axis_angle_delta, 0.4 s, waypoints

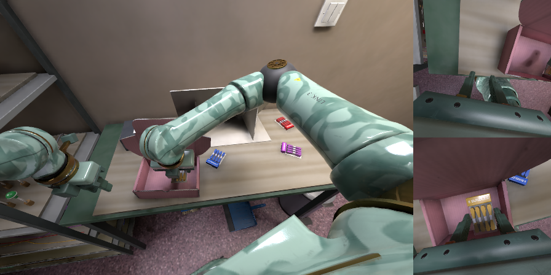R 425 -74 99, 25 -12 -96, -42 -91 1, 52. L 454 149 125, 9 -14 -99, -43 -90 9, 32. Base. Head -27 47. Camera 149 -36 541, 61 -31 -73, -45 -89 0

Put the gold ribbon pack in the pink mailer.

right position: 0.5 -0.1 -5.8; rotation: 0.62 -0.51 -0.60 0.6; gripper: 5.1
left position: 0.0 0.0 0.0
base: 0.0 0.0 0.0
head: 0.1 0.0
